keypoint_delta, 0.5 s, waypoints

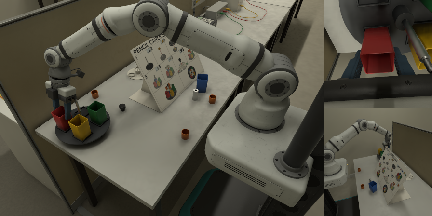R -389 605 660, -14 96 -24, 85 0 -52, 51. Base. Camera 703, 0 66 75, 100 1 0

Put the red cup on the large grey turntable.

R500502500489499506509499494 B500500500
